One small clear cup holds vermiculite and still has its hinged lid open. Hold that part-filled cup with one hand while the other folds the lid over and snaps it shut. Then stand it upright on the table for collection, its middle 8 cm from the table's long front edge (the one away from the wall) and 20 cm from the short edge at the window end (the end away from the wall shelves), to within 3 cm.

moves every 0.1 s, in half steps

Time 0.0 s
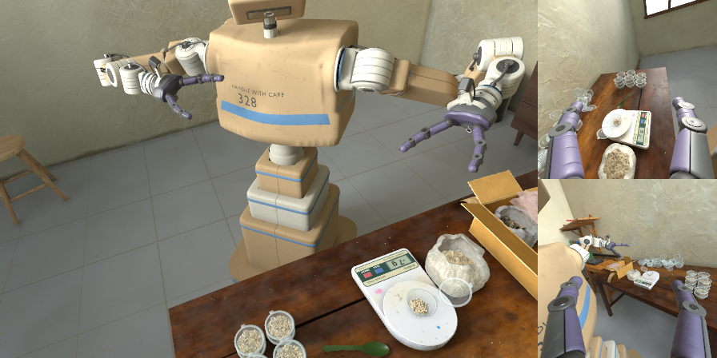C540 R447592445587507452451522415126t500426646i500574647e357599527 L571607385427535441445521581126t500575646i500426647e624620466

R500498503 L500498503
R500494503 L500492503e503488510
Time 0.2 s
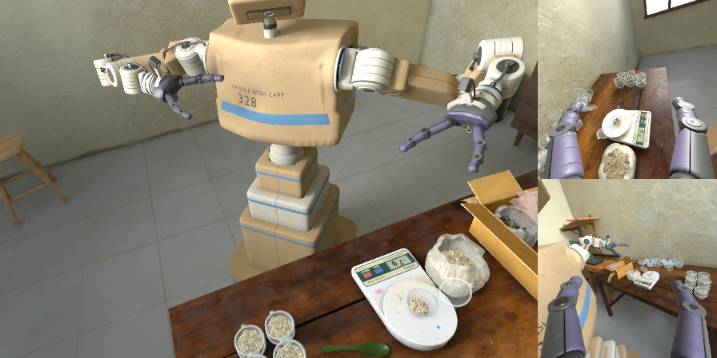C540 R447592445587507452451522415126t500426646i500574647e357599527 L571607385427535441445521581126t500575646i500426647e624620466

R500482503e502496497 L500482503e507462528
R500468503e502488497 L499468504e508438536
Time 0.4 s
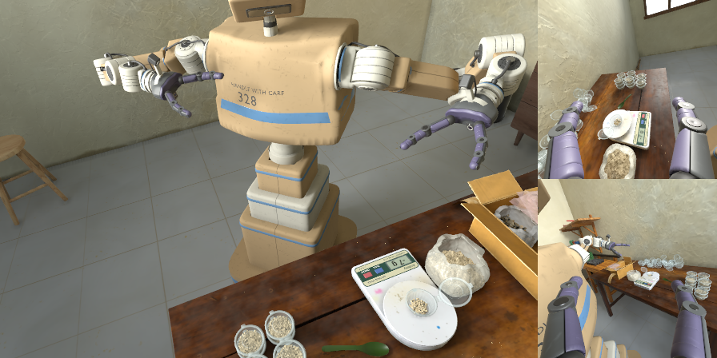C540 R448589445587507452452522415126t500426646i500574647e357599527 L571605385427535441445521581126t500575646i500426647e624616468

R499456504e502476497 L499456504e508426536
R499448504e503474492 L499446502e509422529
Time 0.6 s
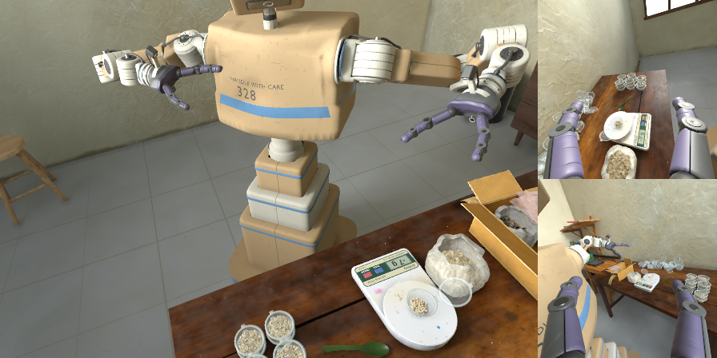C540 R448584446587507452452522415126t500426646i500574647e357596527 L571600385427535441445521581126t500575646i500426647e625608472

R499450502e503474492 L499450502e506432519
R500452500e504468495 L499452502e503436517
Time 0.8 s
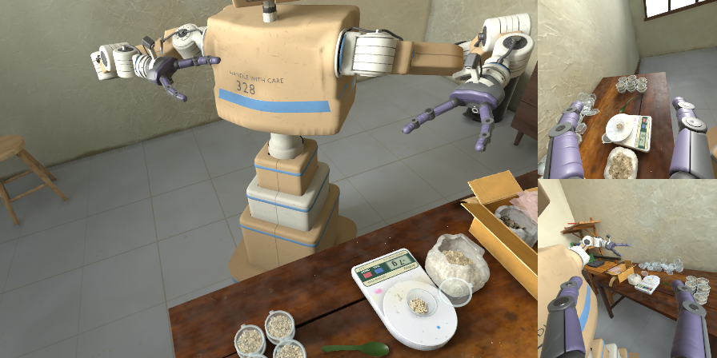C540 R447579445587507452451522415126t500426646i500574647e357594526 L571595385427535441445521581126t500575646i500426647e626600474

R500454503e502464497 L500454503e503436517
R500456503e502466497 L500454503e504438515
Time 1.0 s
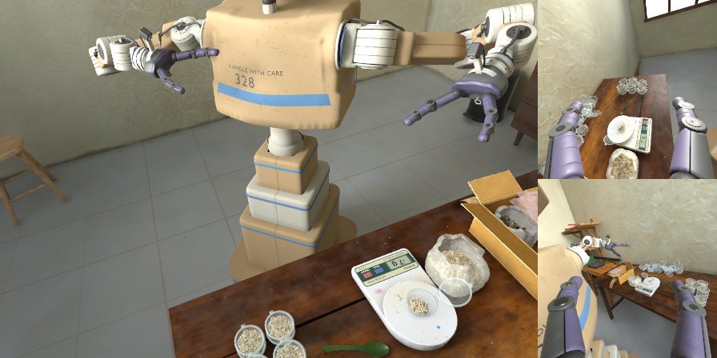C540 R448574445587507452452522415126t500426646i500574647e358590525 L571590385427535441445521581126t500575646i500426647e626593476

R500462503e502472497 L500460503e502448511
R499460502e502472497 L499460502e502446511
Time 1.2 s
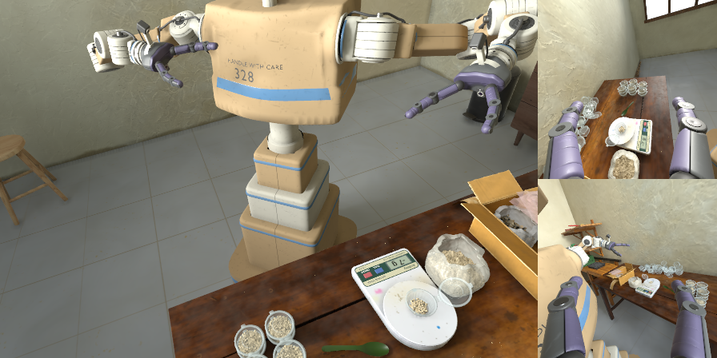C540 R448570445587507452451522415126t500426646i500574647e358587525 L571586385427535441445521581126t500575646i500426647e627587477

R499458502e502470497 L499460502e502444511
R500462503e502472497 L500460503e502446511
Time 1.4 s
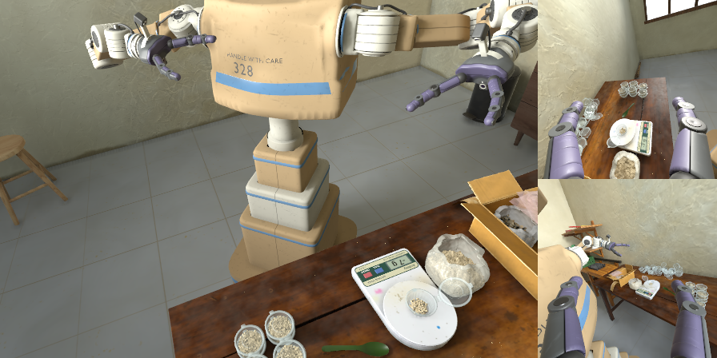C540 R447566445587507452452522415126t500426646i500574647e358583525 L570582385427535441445521581126t500575646i500426647e627581478

R500464503e504474498 L500462503e502446511
R500464503e504474498 L500464503e501442513
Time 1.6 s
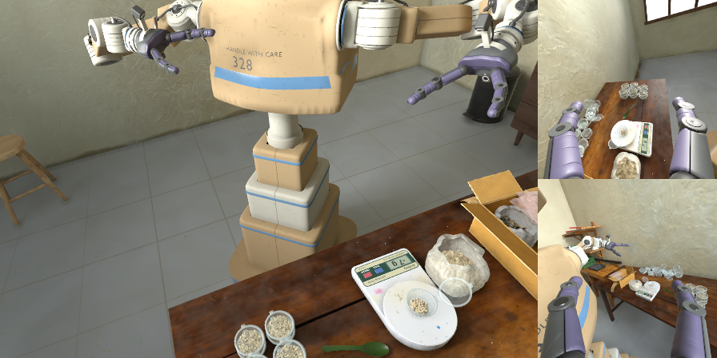C540 R447562445587507452452522415126t500426646i500574647e359581524 L571578385427535441445521581126t500575646i500426647e627575479

R500470503e504474501 L500470503e499440514
R500484503e504490498 L500484503e499456512
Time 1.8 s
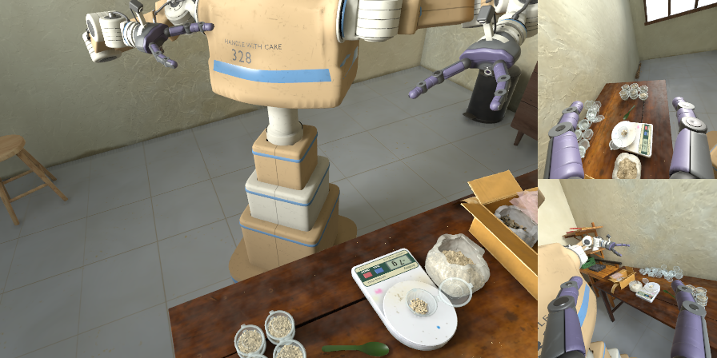C540 R448559445587507452452522415126t500426646i500574647e359578524 L571575385427535441445521581126t500575646i500426647e627568481

Re502502497 Le500478507
hold
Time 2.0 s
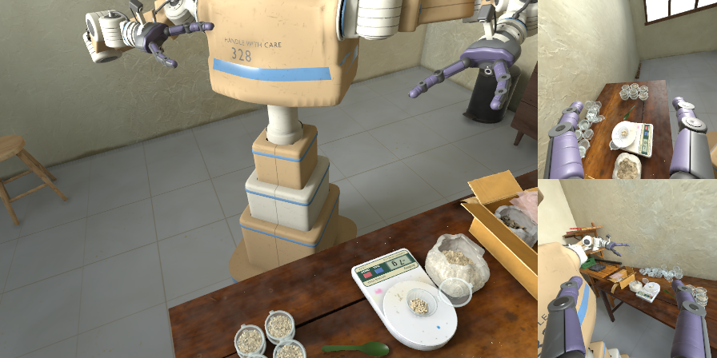C540 R448560445587507452451522415126t500426646i500574647e359578524 L571575385427535441445521581126t500575646i500426647e627565482

hold
hold
L497496500t500499500i500501500
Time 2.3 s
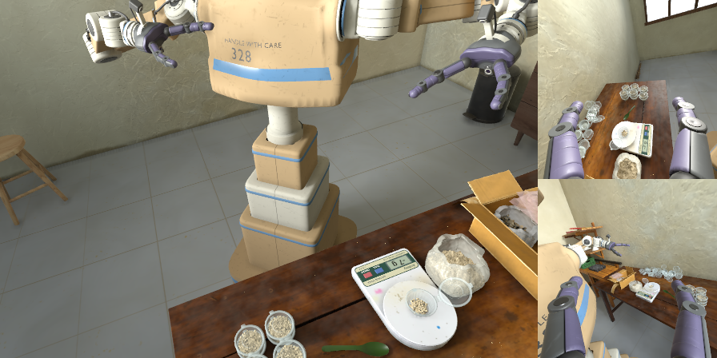C540 R448560445587507452451522415126t500426646i500574647e359578524 L571575385427535441445521581126t500575646i500426647e627565482

L489502487496496499500t500488500i500512500
L481510471494490498500i500512500
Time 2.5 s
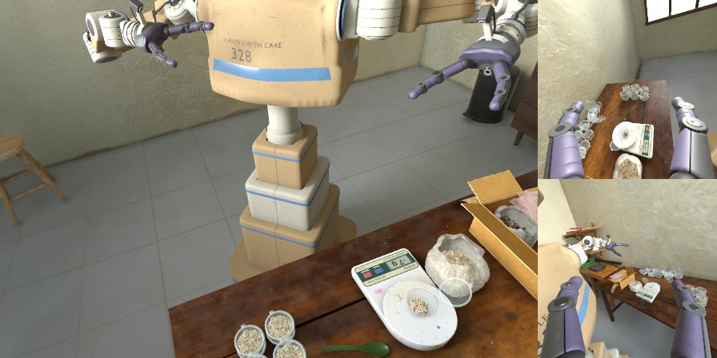C540 R448559445587507452451522415126t500426646i500574647e359578524 L570576383428534440444522580125t500571646i500429647e627566481

L475518449492482497500t500489500i500511500
L469526435490474497500t500493500i500511500
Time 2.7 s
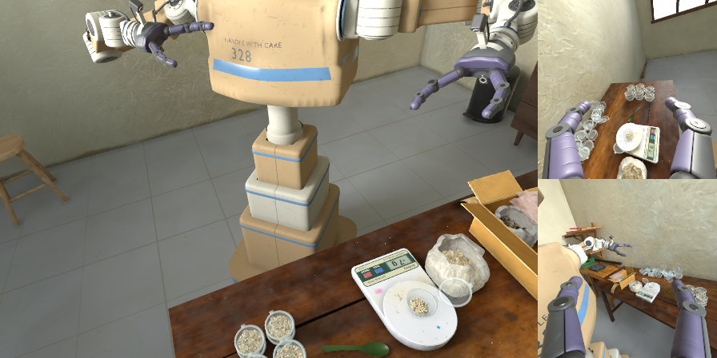C540 R448559445587507452451522415126t500426646i500574647e359578524 L567578378432534435440525576108t500562646i500438647e628567477

L471534429490468497500t500494500i500511500
L475538427491464496500t500495500i500504500
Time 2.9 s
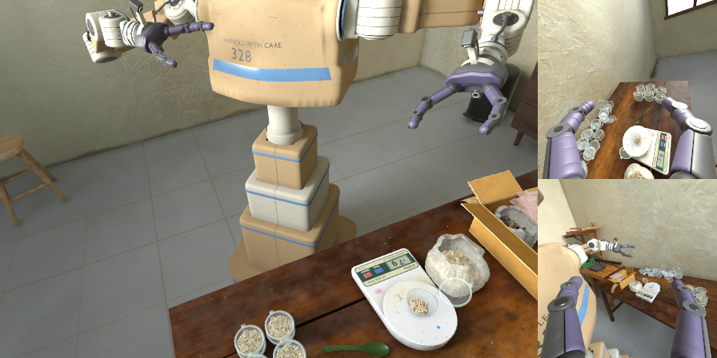C540 R448559445587507452451522415126t500426646i500574647e359578524 L564582369440532427432528568097t500558647i500445647e629568471

L479540427494462495500t500494500i500504500
L481542434496462495500t500503500i500504500
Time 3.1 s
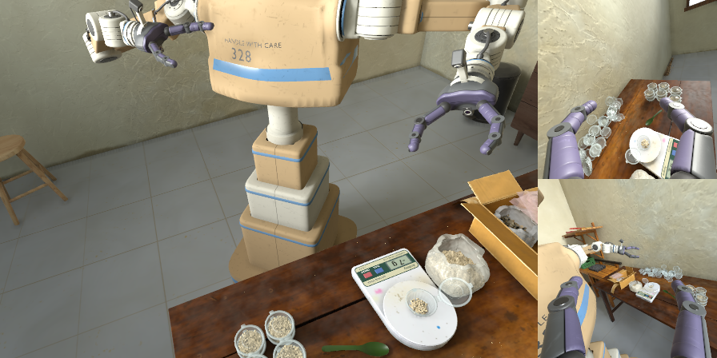C540 R448559445587507452451522415126t500426646i500574647e359578524 L562585363448531421426530560093t500556646i500446647e629568463

L487544441498462496500t500494501i500518500
L489544447498462499500t500498500i500501500
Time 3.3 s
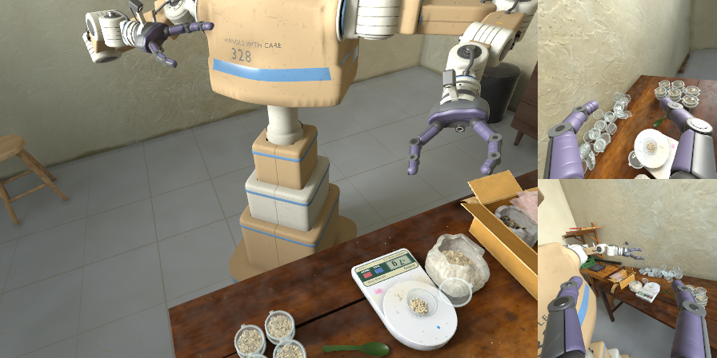C540 R448559445587507452451522415126t500426646i500574647e359578524 L561590355460531414419532550090t500556647i500449647e629568453

L492548454502462501500t500498500i500500499
L495550459503462500500t500499499i500492499
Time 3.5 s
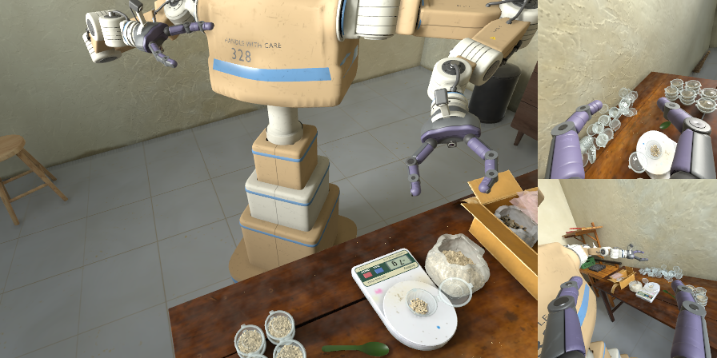C540 R448559445587507452451522415126t500426646i500574647e359578524 L560597348475531409412532535083t500552647i500453647e627567444

L497550463504462501500t500499499
L498552469503462502500i500497500
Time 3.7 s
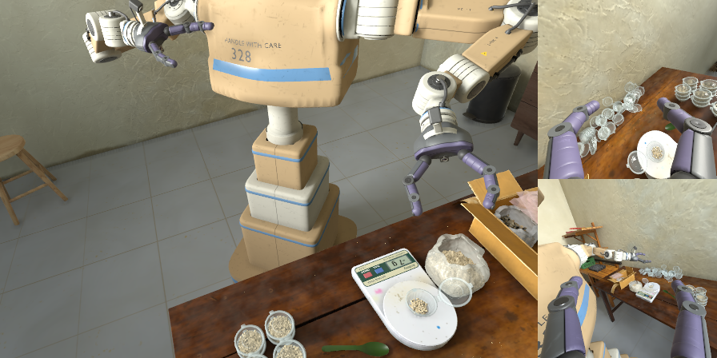C540 R448559445587507452451522415126t500426646i500574647e359578524 L560602344487533406408531524085t500552646i500450646e624565433

L497552473504462505500e437496389
L498552479505462506500e431516405
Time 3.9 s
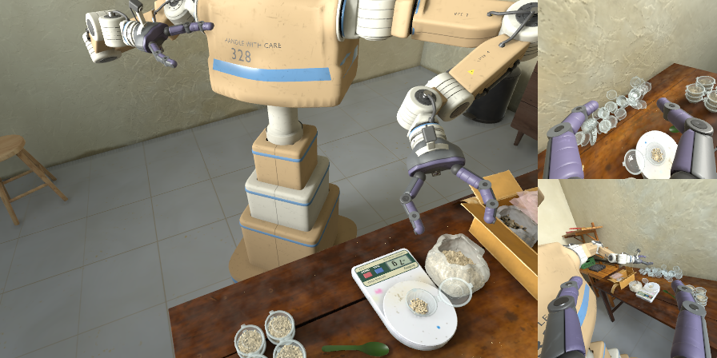C540 R448559445587507452451522415126t500426646i500574647e359578524 L560608341500534406405530511086t500551646i500449646e617564421

L496556485505462506500e419526408
L498554489505462506500e417530417
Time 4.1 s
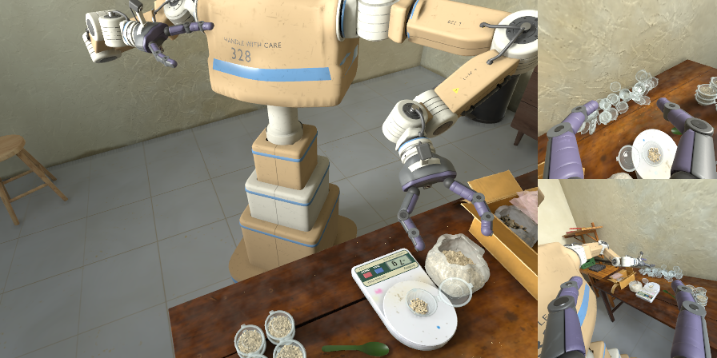C540 R448559445587507452451522415126t500426646i500574647e359578524 L560615339512536408404527498086t500551646i500449646e609567412

L498552493504464508500
L495554496503464510500
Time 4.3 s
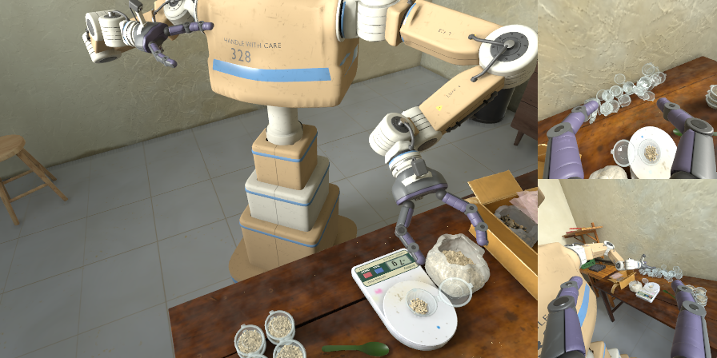C540 R447559445587507452451522415126t500426646i500574647e359578524 L560619338520538410404525489086t500551646i500449646e601570405

L496552499503464510500
L495554504503464512500
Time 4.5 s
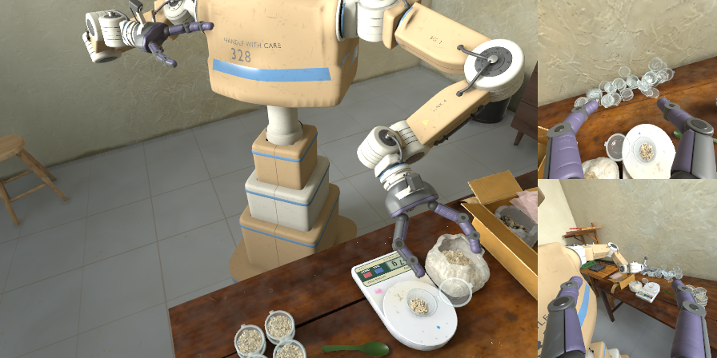C540 R447559445587507452451522415126t500426646i500574647e359578524 L560627337533540415406521474086t500551646i500449646e595575401

L494554508503464512500
L493552510502466511500
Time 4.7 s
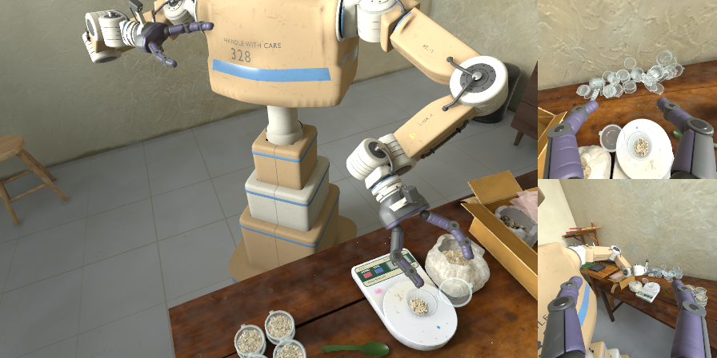C540 R447559445587507452451522415126t500426646i500574647e359578524 L560633338542543420409517462086t500551646i500449646e589581400

L493554510501466513500
L492554511501466513500
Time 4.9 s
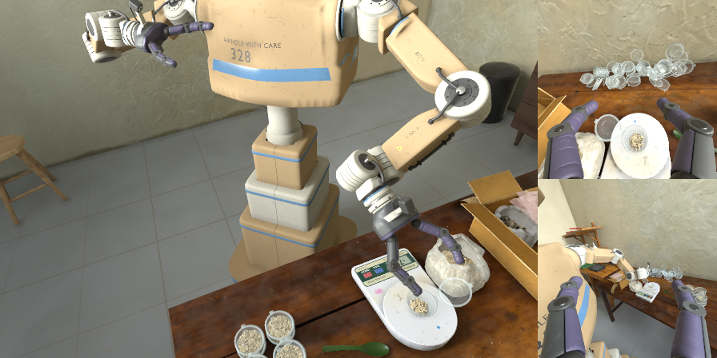C540 R447559445587507452451522415126t500426646i500574647e359578524 L559639338550545426414513450086t500551646i500449646e583587399

L492554514501466513500
L489554514501466513500
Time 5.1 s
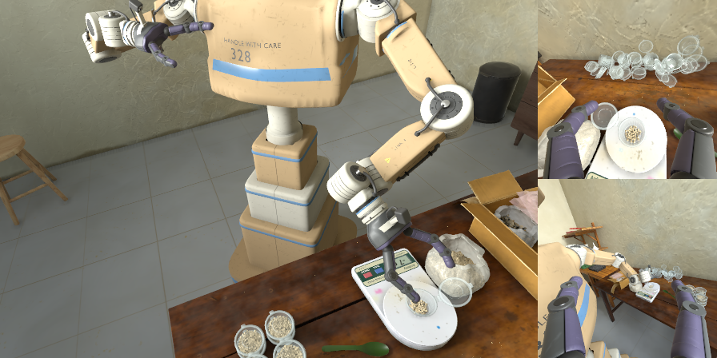C540 R447559445587507452451522415126t500426646i500574647e359578524 L558645340556548433421509440086t500551646i500449646e577593400

L489556514499464512500
L487558515499466512500
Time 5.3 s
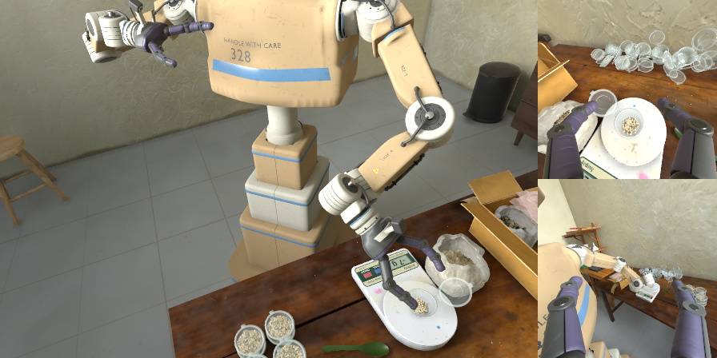C540 R447559445587507452451522415126t500426646i500574647e359578524 L557652341563551441429505429086t500551646i500449646e570600402

L488554513497470510500
L489550512497472508500e421552536
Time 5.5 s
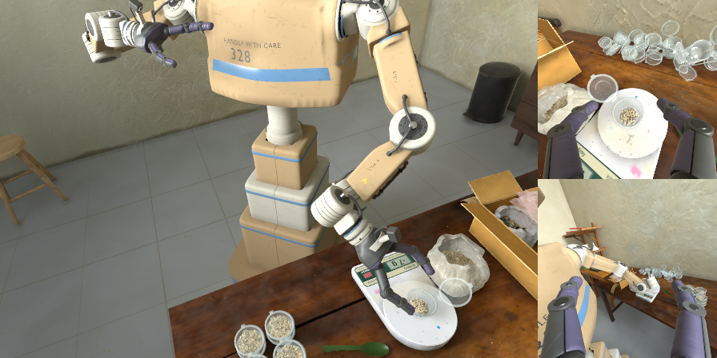C540 R447559445587507452451522415126t500426646i500574647e359578524 L556658342567553448438502422086t500551646i500449646e563606405

L490540507498478506500e422542535
L492530504499486504500e436528530
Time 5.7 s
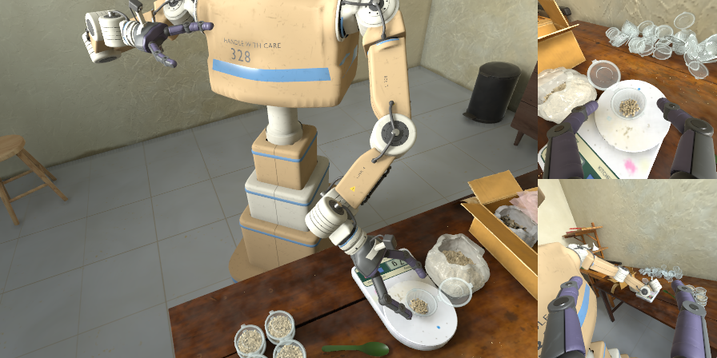C540 R447559445587507452451522415126t500426646i500574647e359578524 L554663343571554454446500416086t500551646i500449646e554611409

L497514500e463514517
L502504501e485506507
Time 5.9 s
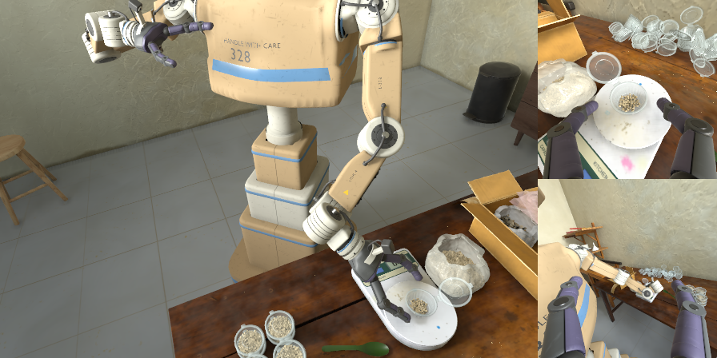C540 R447559445587507452451522415126t500426646i500574647e359578524 L554666343571555456448500415086t500551646i500449646e550613411

Le497500500
hold
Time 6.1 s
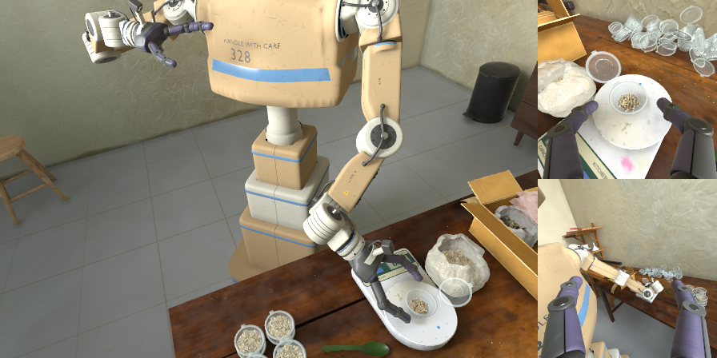C540 R447559445587507452452522415126t500426646i500574647e359578524 L554666343571555456448500415086t500551646i500449646e550613412

hold
hold
hold
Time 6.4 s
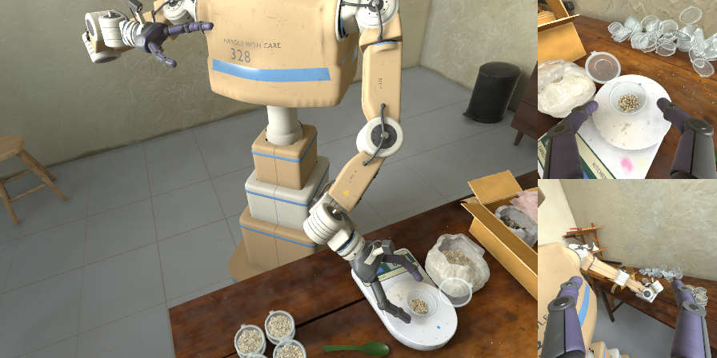C540 R447559445587507452451522415126t500426646i500574647e359578524 L554666343571555456447500415086t500551646i500449646e550613412

L502494504
L502492504
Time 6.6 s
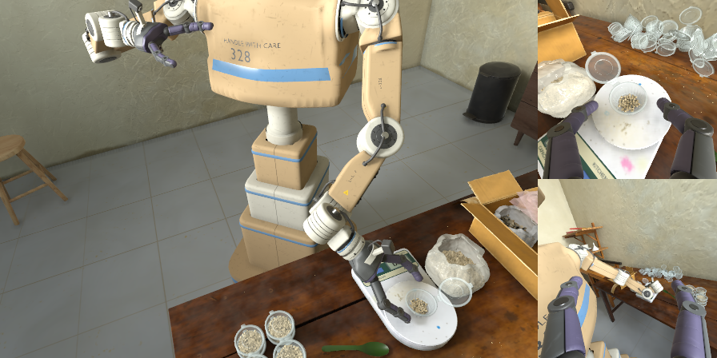C540 R447559445587507452451522415126t500426646i500574647e359578524 L554666343571555456447500415086t500551646i500449646e550613411

hold
hold
